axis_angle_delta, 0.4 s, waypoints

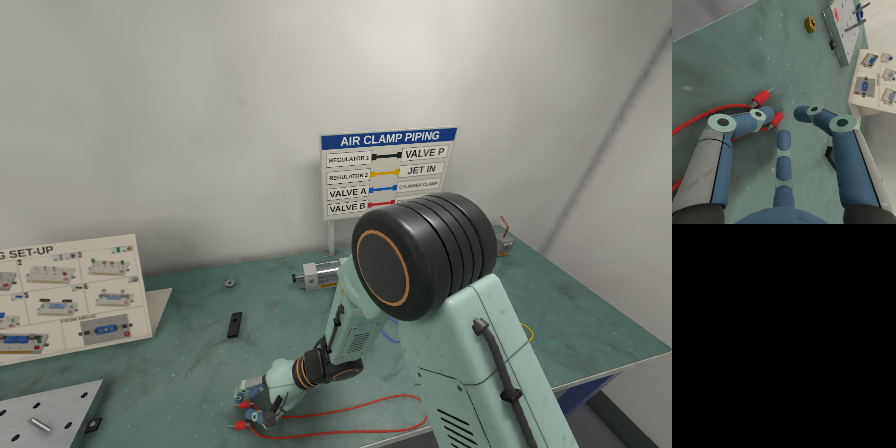R 349 318 894, 10 80 -59, 90 18 40, 27, tips 0 -22 147, 19 11 147, -18 11 147. Base. Head -13 33. Camera 60 190 1528, 81 -19 -55, -23 -97 0

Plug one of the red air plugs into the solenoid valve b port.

position: 1.1 1.4 -1.7; rotation: -0.62 0.01 0.78 3.4; gripper: 2.7; thumb: 0.0 0.0 0.0; index: 0.0 0.0 0.0; middle: 0.0 0.0 0.0
base: 0.0 0.0 0.0
